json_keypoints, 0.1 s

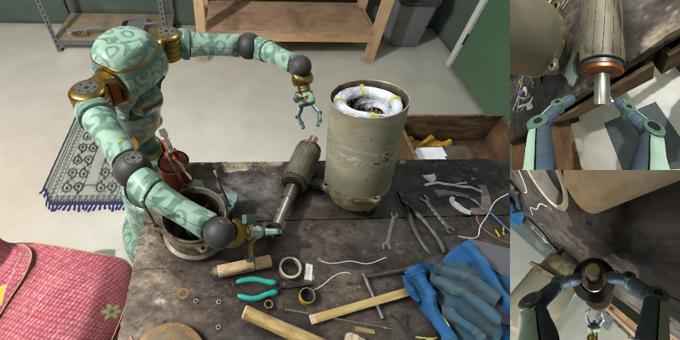R 623 -225 936, 50 63 -59, -74 -4 -67, 22, tips 0 -18 85, 0 15 85. L 581 129 989, 50 -50 -71, -82 0 -57, 40, tips 0 26 96, 0 -25 97. Camera 736 -623 1668, -25 58 -77, 90 44 4
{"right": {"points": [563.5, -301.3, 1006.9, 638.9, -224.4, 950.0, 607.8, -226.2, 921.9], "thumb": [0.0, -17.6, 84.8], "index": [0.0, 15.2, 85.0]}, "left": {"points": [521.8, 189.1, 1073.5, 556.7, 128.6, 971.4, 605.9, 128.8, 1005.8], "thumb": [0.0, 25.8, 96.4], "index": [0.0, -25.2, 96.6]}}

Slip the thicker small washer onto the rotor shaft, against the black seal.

{"right": {"points": [563.7, -300.9, 1007.0, 641.0, -223.8, 951.8, 606.0, -225.8, 920.2], "thumb": [0.0, -21.1, 84.9], "index": [0.0, 18.7, 85.0]}, "left": {"points": [521.9, 189.3, 1073.4, 556.6, 128.8, 971.2, 606.1, 128.9, 1005.8], "thumb": [0.0, 26.0, 96.3], "index": [0.0, -26.2, 96.6]}}
